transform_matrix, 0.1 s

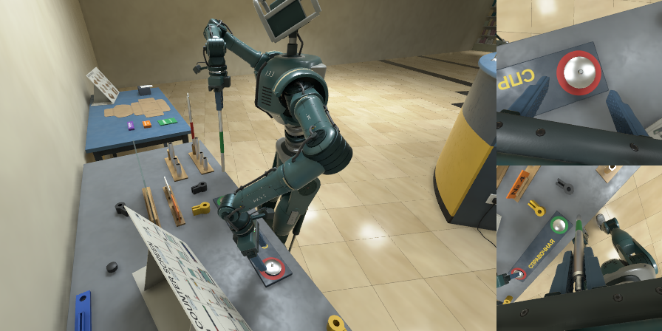R 311 35 409, 0 -2 -100, -25 -97 2, 15. L 206 485 76, -44 7 -90, 17 99 0, 82. Base. Camera 308 999 721, -10 -85 -52, -99 11 0
right matrix: 0.969 -0.245 -0.005 0.311 -0.245 -0.969 -0.020 0.035 0.000 0.020 -1.000 0.409; gripper: 0.015
left matrix: -0.885 0.166 -0.435 0.206 0.149 0.986 0.072 0.485 0.441 -0.001 -0.897 0.076; gripper: 0.082
base: 0.000 0.000 0.000

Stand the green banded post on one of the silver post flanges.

right matrix: 0.977 -0.211 -0.006 0.310 -0.211 -0.977 -0.012 0.087 -0.003 0.013 -1.000 0.392; gripper: 0.000
left matrix: -0.885 0.166 -0.436 0.206 0.149 0.986 0.072 0.485 0.442 -0.002 -0.897 0.076
